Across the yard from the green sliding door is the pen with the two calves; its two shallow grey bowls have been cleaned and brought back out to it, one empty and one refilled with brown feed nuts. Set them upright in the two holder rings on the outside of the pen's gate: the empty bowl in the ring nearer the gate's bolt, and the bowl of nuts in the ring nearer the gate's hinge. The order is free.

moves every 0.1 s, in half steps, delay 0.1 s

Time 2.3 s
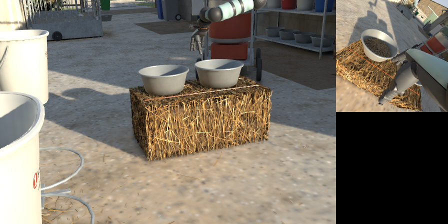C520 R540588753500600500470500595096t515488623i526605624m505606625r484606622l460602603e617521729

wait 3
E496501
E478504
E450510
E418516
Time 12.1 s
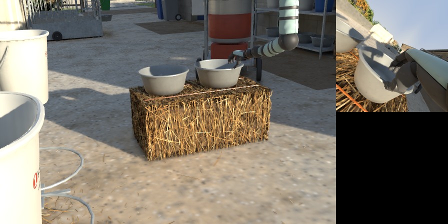C520 R602628818472584547457445572034t515522624i523571626m505571625r487572622l467573609e652572702

R495548511
R497540508
R499524504500502500500
hold
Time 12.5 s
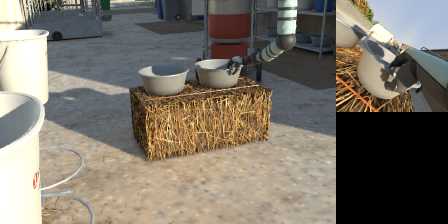C520 R601637820473584547458445572034t515522624i523571626m505571625r487572622l467573609e651573708

R500502500500500500500
R500500500i500498500m500499500r500499500l500499500
Rt500504500i499495500m500495500r500495500l501496500
Ri499494500l501495500
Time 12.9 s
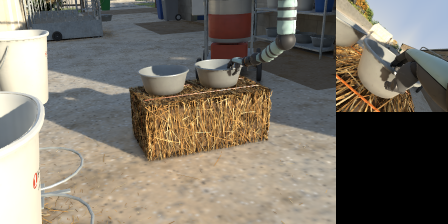C520 R601637820472584547458445572032t515523624i522569626m505570625r487570622l467572609e651573708

Rt500504500i499494500m500495500r500495500l501495500
Rt500504500i499494500m500495500r500495500l501495500
Ri499494500m500495500r500495500l501495500
Rt500504500i499494500m500495500r500495500l501495500
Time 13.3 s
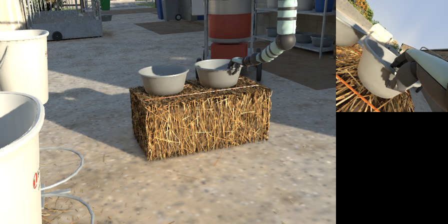C520 R601637820472584547458445572019t515528624i522561626m505563625r488564622l468565609e651573708

Rt500504500i499493499m500495500r500495500l501495500
Rt500504500i499493499m500495500r500495500l501495500
Rt500504500i499494500m500495500r500494500l501495500
Rt500504500i500498500m500495500r500494500l501495500
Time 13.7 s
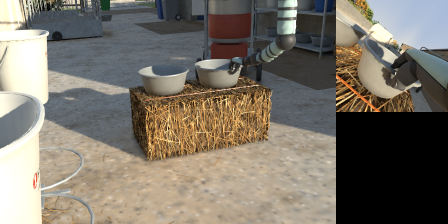C520 R601637820472584547458445572008t515532624i521554626m505557625r488557622l469559610e651573708

Rt500504500i500501500m500495500r501494500l500498500
Rt499504500m500495499l500500499
Rt499504500i500502500m500497500r500499499l500501500
Rt500503499i500497499m500499499r500498499l500499500
Rt503520492i499488495m500494497r500496498l500499500
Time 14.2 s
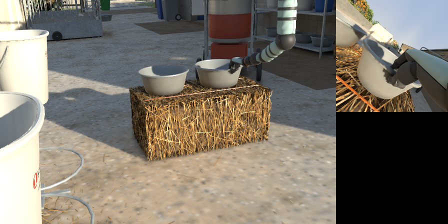C520 R601637820472584547458445572003t515536625i521555626m505552626r489553622l470558609e651573708

Rt505534482i498480491m500489494r500494498l500497499
Rt506540476i498478489m500487493r501493497l500496499
Rl500497499
Ri498478488m500487492r501492497l500498499
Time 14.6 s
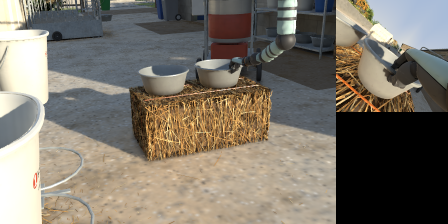C520 R601637820473584547457445572000t515540623i521551625m505552625r489553622l470557609e651573708

Rl500498499
Rl499499500
Rt507538477l499499500
hold
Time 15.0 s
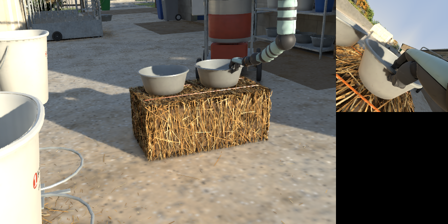C520 R601637820473584547457445572000t515540623i521552625m505551625r489552622l470556609e651573708

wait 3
R499498502
Rm500487493l499499500
Rl499499500
Rl499499500
Rl499499500
Rl499499500
R502486501503500502500l499498500
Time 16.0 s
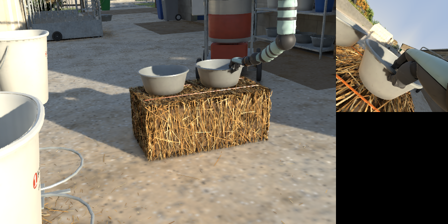C520 R601637820473584547457445572000t515540623i521552625m505551625r489552622l470556609e651573708

R502470501505500504500l499498500
R504456495506500505500i498477487l499498500
R504442488508502506500l499498499
R511428475508502506500l499497499
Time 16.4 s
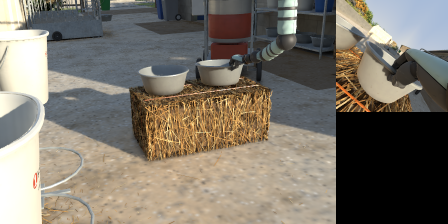C520 R602630820471582550459442570000t515540623i521552625m505551625r489551622l470555609e652572703

R515418466508500503500i498475487l498498499
R519412457508500503500l498500500
R522410454l498500500
R522414454506500502500t506537478i498474486l498500500
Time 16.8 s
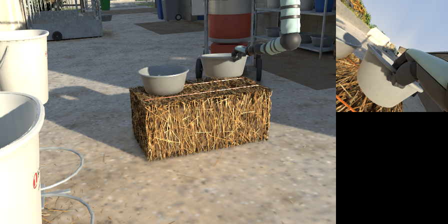C520 R605614813470580552460440569000t516540623i521554625m505551625r489550622l470555609e653570692

R518422459l498500500
R514440471l498500500
R510458480505500504500
R504478491
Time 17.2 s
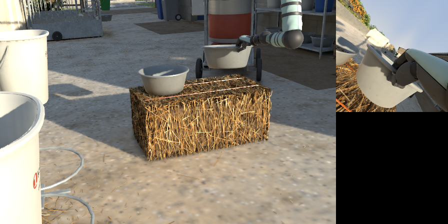C520 R609597803469579553460439569000t516540623i521553625m505551625r489550622l470556609e649566679

R501490498
hold
R499498502506500502500
hold
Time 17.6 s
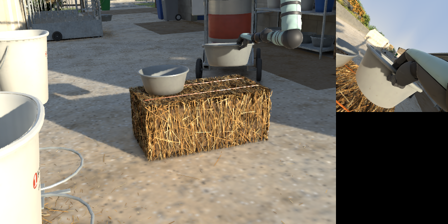C520 R610595802469579553461439568000t516540623i521553625m505551625r489550622l470556609e649566679

hold
hold
B500502501
R500498500506500502500 B499506504
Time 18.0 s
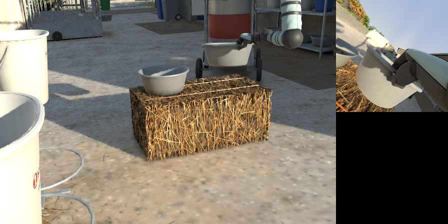C520 R610596802469578554461438568000t516540623i521553625m505551625r489550622l470556609e649566679

B497512508
B495518512
B493523516
B491528520
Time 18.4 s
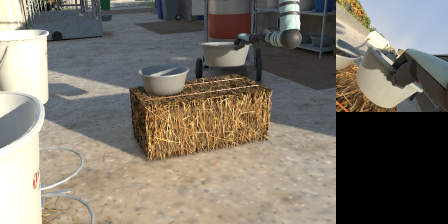C520 R604596799467578554460437566000t516540623i521553625m505550625r489550622l470556609e645566676

B490533523
B489537526
B488542528
B486546531
